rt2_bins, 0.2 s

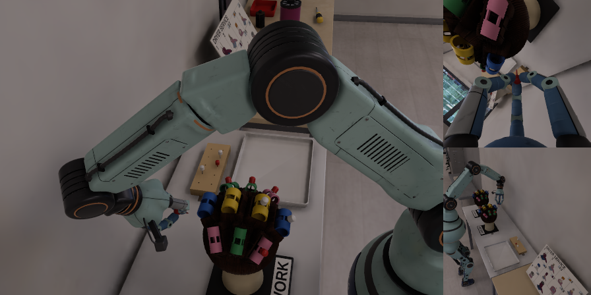R 469 3 239, -28 -55 -79, 94 1 -34, 7, tips 0 -11 145, 11 6 146, -10 5 146. Base. Camera 223 491 867, 21 -73 -65, -97 -23 -5

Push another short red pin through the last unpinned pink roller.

0 113 158 139 118 136 131 247 128 128 128 128 128 128 128 128 128 128 128 128
